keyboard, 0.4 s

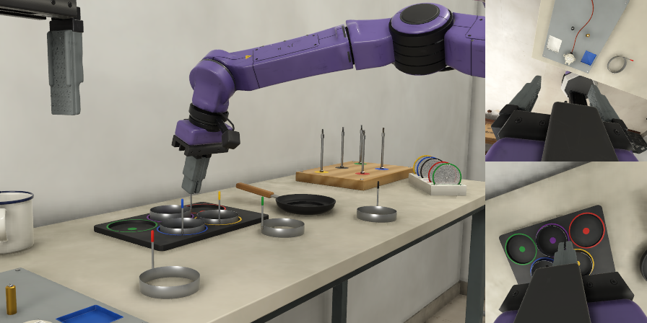R -93 183 1001, -24 94 25, 72 0 69, 2. L -187 16 458, 0 100 0, 50 0 87, 94. Camera 250, 0 14 99, 100 -1 0

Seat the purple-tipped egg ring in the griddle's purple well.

R> f4 x2
